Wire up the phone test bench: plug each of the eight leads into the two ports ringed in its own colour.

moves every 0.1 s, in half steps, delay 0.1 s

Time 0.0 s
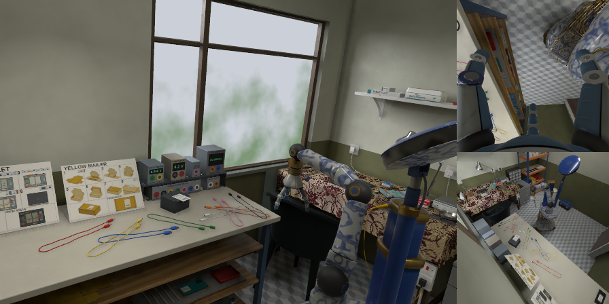C515 R586655614499600500504500400142t500418647i571541647m429541647e634612552

hold
R500498500
R500490500e500490500
R500480500e500480500
R500472500e500470500
R500466500e500464500
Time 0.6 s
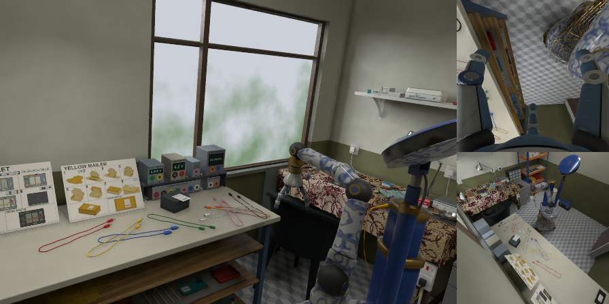C515 R586653614499600500504501400142t500418647i571541647m429541647e634610552

R500456500e500460500
R500448500e499458501
R500448500e499458501
R500456500e499458501
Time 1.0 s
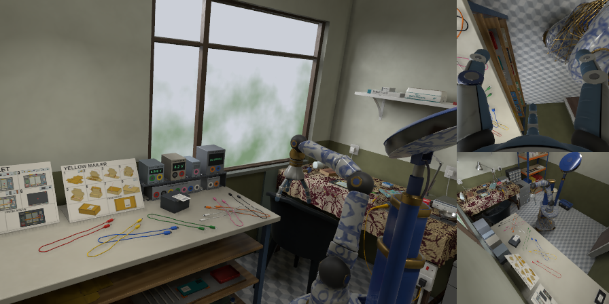C515 R586644614499600500504501400142t500418647i571541647m429541647e634602552

R499458499e500458500
R499460499e500458500
R500458500e500458500
R501456501e500458500
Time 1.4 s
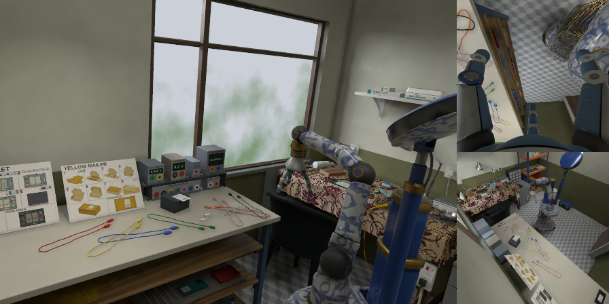C515 R586634614499600500505500400142t500418647i571541647m429541647e634593552

R500458500e500458500
R500458500e500458500
R500460500e500458500
R500458500e500458500
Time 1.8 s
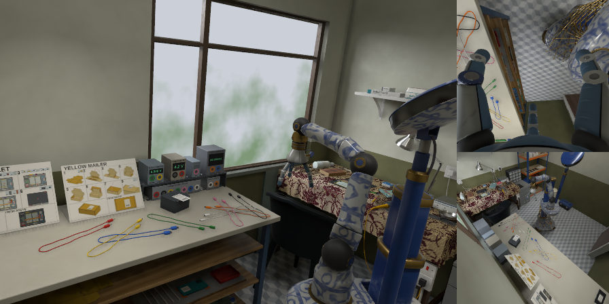C515 R586625614499600500504500400142t500418647i571541647m429541647e634584552

R500458500e500458500
R500458500e500458500
R499460501e500458500
R500460500e500458500
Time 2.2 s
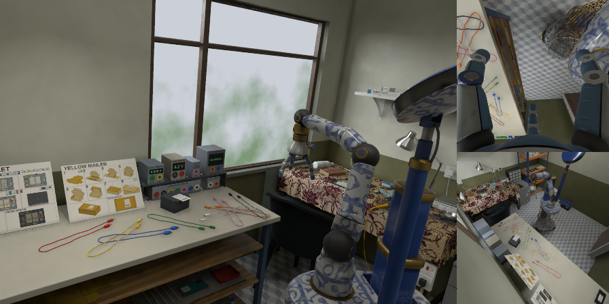C515 R586617614499600500504500400142t500418647i571541647m429541647e634575552

R500458500e500458500
R500454500e500458500
R499458499e500458500
R499460499e500458500
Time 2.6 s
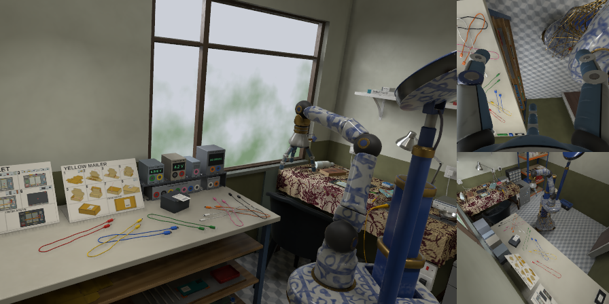C515 R586608614499600500504500400142t500418647i571541647m429541647e634566552

R500460500e500458500
R500458500e500458500
R500458500e500458500
R500462500e500458500
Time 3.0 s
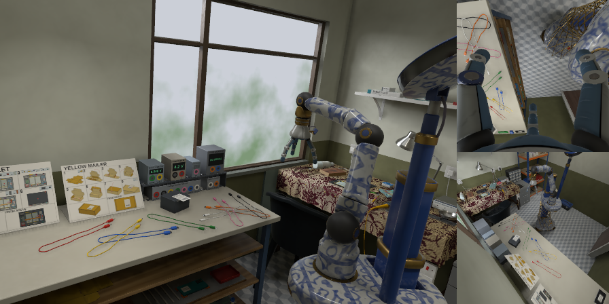C515 R586598614499600500504500400142t500418647i571541647m429541647e634557552

R500468500e501458499
R500476500e503466500
R500484500e503480500
hold
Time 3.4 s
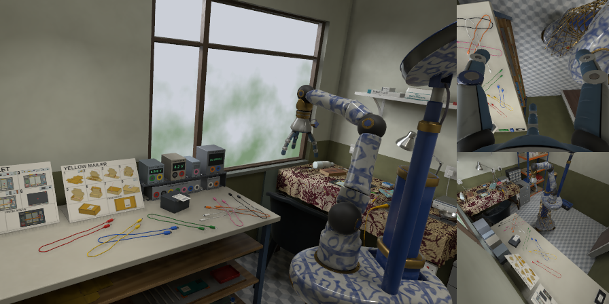C515 R586591614499600500504500400142t500418647i571541647m429541647e634548552

hold
hold
B502499497
B506497489
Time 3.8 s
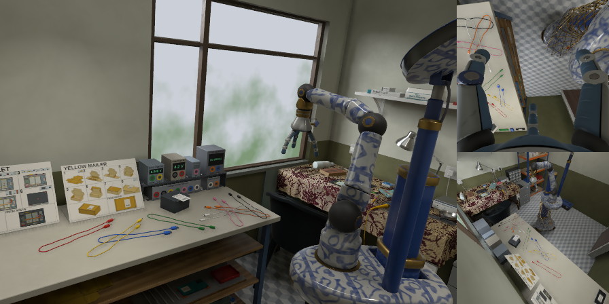C515 R586590614499600500504501400142t500418647i571541647m429541647e635547552

B511493479
B517489469
B522486459
B527484450
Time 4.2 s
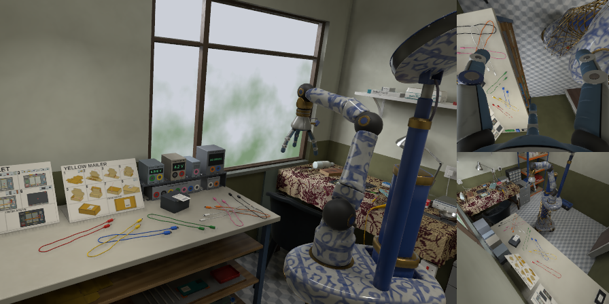C515 R587590620499600501497501400142t500418647i571541647m429541647e632547554

B530481443
B534478436
B536476431
B539474425
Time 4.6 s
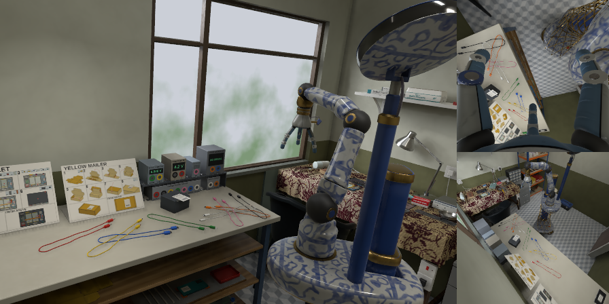C515 R591590635499600501479501402142t500418647i571541647m429541647e624547561

B540473422
B542472420
B543471419
B542472420
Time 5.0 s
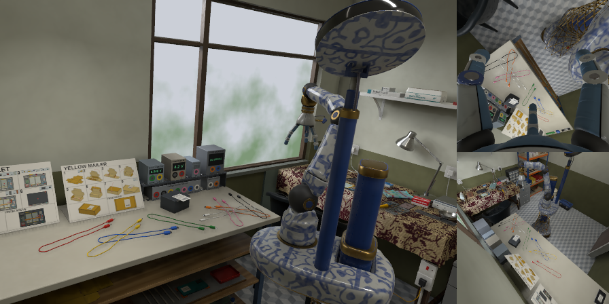C515 R601590652500600501457501410142t500418647i571541647m429541647e615547573

B541472421
B539474424
B538475428
B535477434
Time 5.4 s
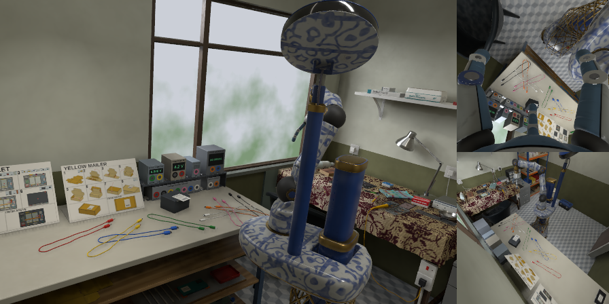C515 R614590667500600501437500422142t500418647i571541647m429541647e610547586

B531480442
B526483450
B522486458
B518489467
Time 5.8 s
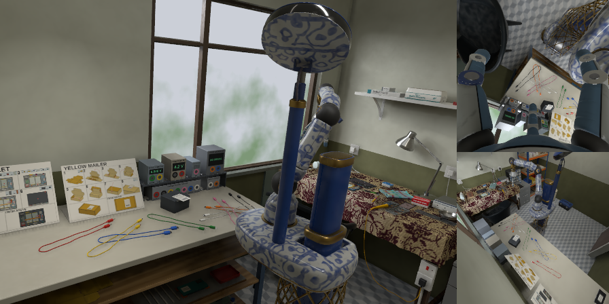C515 R625590676500600501425500434142t500418647i571541647m429541647e607547598

B513493475
B507496487
hold
hold
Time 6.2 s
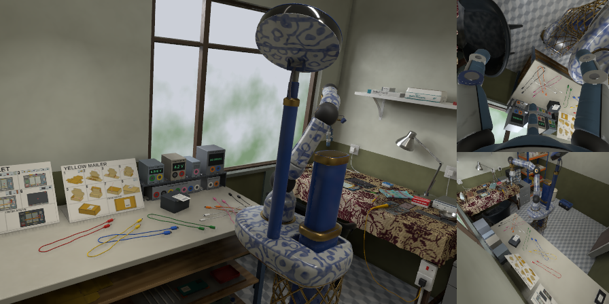C515 R630590678500600501421500438142t500418647i571541647m429541647e607547602

hold
hold
hold
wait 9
R489506503t500502500i499499500m501499500
